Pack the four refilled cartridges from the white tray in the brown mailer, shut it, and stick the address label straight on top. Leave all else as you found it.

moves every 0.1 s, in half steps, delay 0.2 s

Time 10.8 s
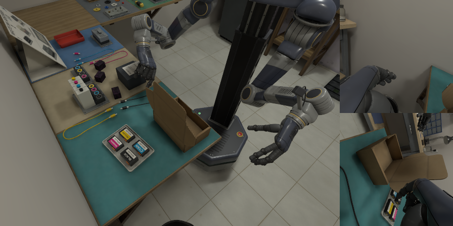C552 R471650408457582463566500425048t515504624i515590626m506544574r490540566l479539559e499653500 L571642328422562514517500598096t515512623i521394624m504394625r487393622l472396602e600663401

R454536428
R469534421500498502500
R482530416500496502500
R497528413
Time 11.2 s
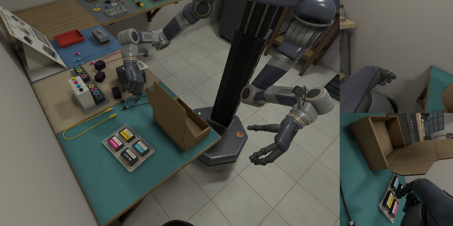C552 R459658394458582461568500426048t515504624i515590626m506544574r490540566l479539560e492649493 L571642328422562514517500598096t515512623i521394624m504394625r487393622l472396602e600663401

R509524412498498500500
R516520421498498500500
R516514436498498502500
R513510451498498502500
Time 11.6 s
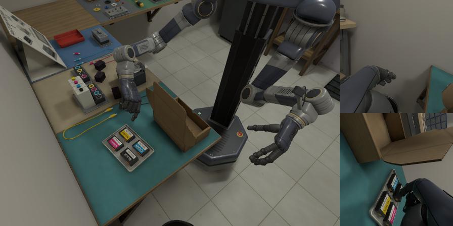C552 R458665375459582461569500428048t515504624i515590626m506544574r490540566l479539560e486646480 L571642328422562514517500598096t515512623i521394624m504394625r487393622l472396602e600664401

R509506467
R507502483
hold
hold
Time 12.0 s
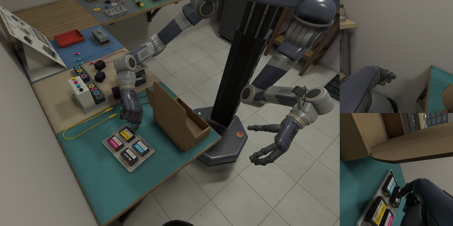C552 R460667365459582460570500429048t515504624i515590626m506544574r490540566l479539560e485645472 L571642328422562514517500598096t515512623i521394624m504394625r487393622l472396602e600664401

hold
R495516493e495494493
R490532484500498500500
R490538482
R492536483
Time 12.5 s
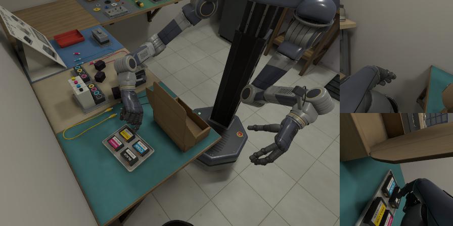C552 R460669364459582460570500429048t515504624i515590626m506544574r490540566l479539560e485644471 L571642328422562514517500598096t515512623i521394624m504394625r487393622l472396602e600664401

R497532492
R500524498
R504514499
R507506497
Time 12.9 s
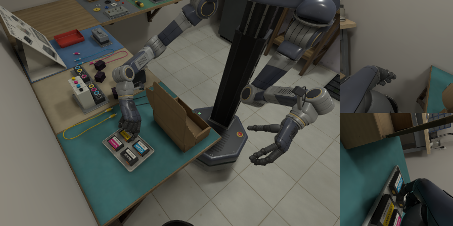C552 R458677360460582459571500429048t515504624i515590626m506544574r490540566l479539560e486645468 L571642328422562514517500598096t515512623i521394624m504394625r487393622l472396602e600664401

R504506499
R502508500
hold
Rt500499500
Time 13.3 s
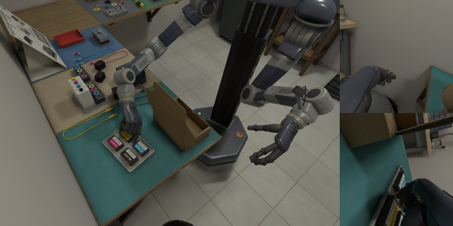C552 R458679360459582459571500429048t515504624i515590626m506544574r490540566l479539560e487646468 L571642328422562514517500598096t515512623i521394624m504394625r487393622l472396602e600664401

Rt500504500i500497500
Rt500506500i500496500
Rt500505500i500496500
Rt500511500i500489500m500500497r500500497l500500498
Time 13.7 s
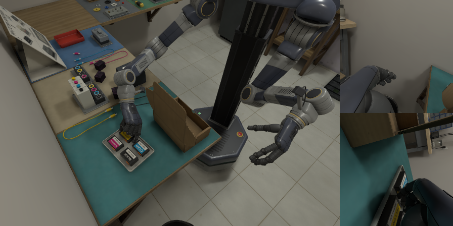C552 R458680360459582459571500429044t515507624i515588626m506544574r490540566l479539560e487646468 L571642328422562514517500598096t515512623i521394624m504394625r487393622l472396602e600664401

Rt500517499i501483499l501500497
Rt501517499m500500497r500500497
Rt501518498i501483498m500500497r500500497l501501497
Ri501483498m500500497
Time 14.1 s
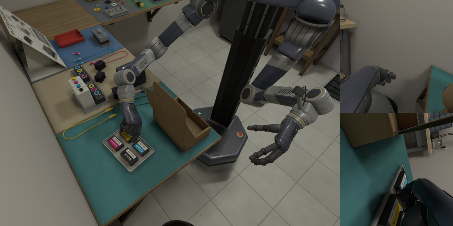C552 R458680360459582459571500429040t515509625i515585626m506544571r491540563l479539557e487646468 L571642328422562514517500598096t515512623i521394624m504394625r487393622l472396602e600664401

Rm500500497r500500497l500500498
Rm500500497r499500497l500500498
hold
R502496500m500500497r500501498l500501498
R502480500
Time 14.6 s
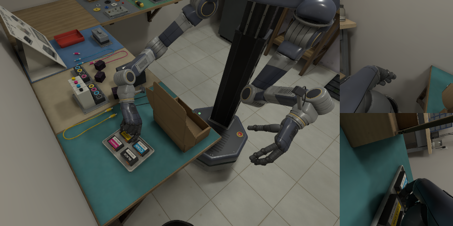C552 R458680360459582459571500429040t515510624i515585625m506544566r490540559l479540553e487646468 L571642328422562514517500598096t515512623i521394624m504394625r487393622l472396602e600664401

R502462502
R501442510m500501498r499501499l500501499
R499430522
R494438552500502500500e487490536
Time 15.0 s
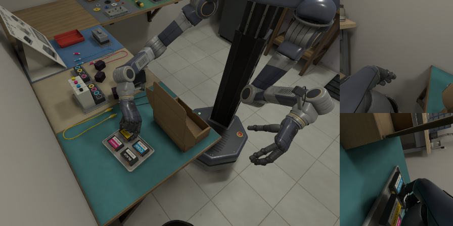C552 R458675360459582459571500429040t515510624i515585625m506544564r490541558l479541552e486645468 L571642328422562514517500598096t515512623i521394624m504394625r487393622l472396602e600664401

R492456582r500501499l500500499e497504558
R494470598500502498500e510514568
R497476601500504498500
R507480600500504500500
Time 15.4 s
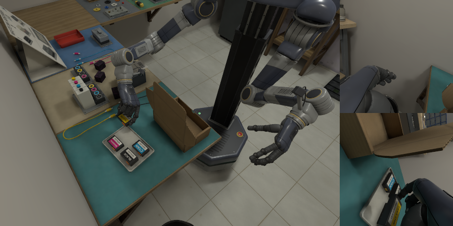C552 R457663373459582460570500429040t515510624i515585625m506545563r490542556l478542551e484644476 L571642328422562514518500598096t515512623i521394624m504394625r487393622l472396602e600664401

R522482598502504500500
R541482591
R559484581500502500500e553530550
R573488569500504500500e561532541
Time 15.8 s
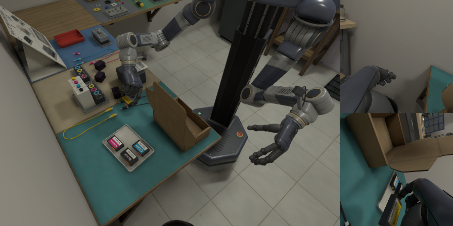C552 R459659395458582461568500426040t515510624i515585625m506545563r490542556l478542551e491649490 L571642328422562514517500598096t515512623i521394624m504394625r487393622l472396602e600664401

R585490555502504498500e563534525
R595492524502504498500e556532506
R598496492500504498500e542526488
R591500461500504498500 L502500500
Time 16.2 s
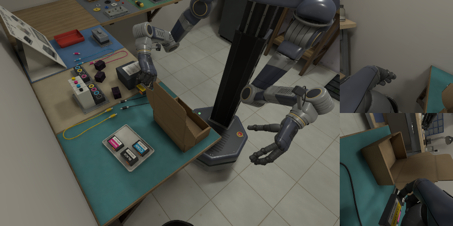C552 R475656408456582462566500425040t515510624i515585625m506545563r490542556l478542551e504657499 L571642328422562514517500598096t515512623i521394624m504394625r487393622l472396602e600664401

R580502437500504500500
R570504423502504500500
R564506421
R563506418498502500500
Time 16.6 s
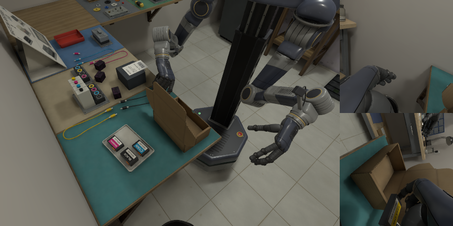C552 R494656398455582464563500423040t515510624i515585625m506545563r490542556l478542551e509661494 L571642328422562514517500598096t515512623i521394624m504394625r487393622l472396602e600664401

R562504420498504500500
R557504428
R548504438
R535502455498502500500
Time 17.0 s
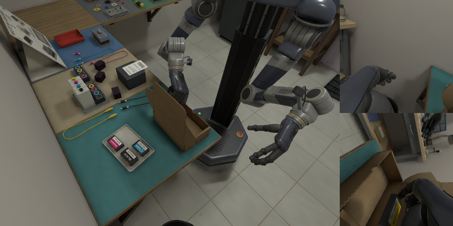C552 R507658381455582466561501421040t515510624i515585625m506545563r490542556l478542551e502659480 L571642328422562514517500598096t515512623i521394624m504394625r487393622l472396602e600664401

R523502469
R513500484
hold
hold
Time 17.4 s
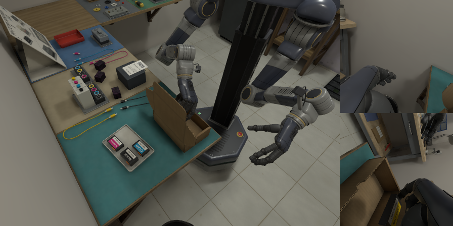C552 R514659371454582466560500420040t515510624i515585625m506545563r490542556l478542551e499657469 L571642328422562514517500598096t515512623i521394624m504394625r487393622l472396602e600664401

Rt499518498i502482499r500501500
hold
hold
hold
